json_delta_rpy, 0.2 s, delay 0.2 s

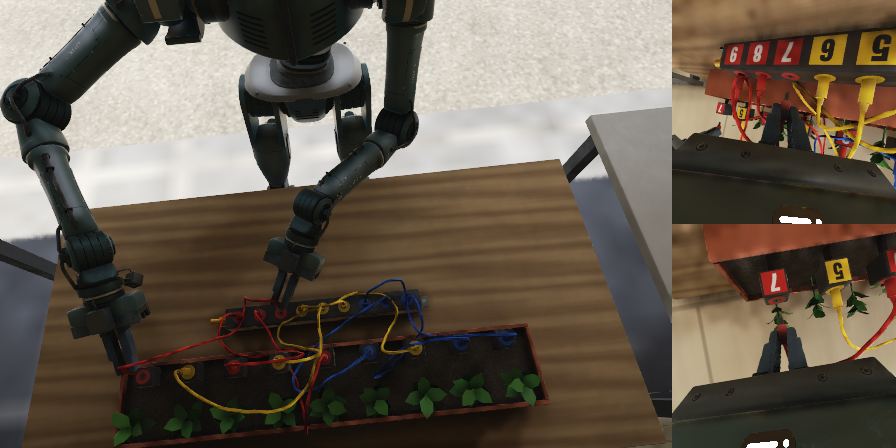R 672 -332 1012, 85 15 -50, -17 99 0, 11. L 561 -76 920, 76 -42 -50, 49 87 0, 11. Base. Camera 752 58 1729, -40 -1 -92, 8 100 -4

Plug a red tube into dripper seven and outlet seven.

{"right": {"grip": 0.00}, "left": {"grip": 0.00}}
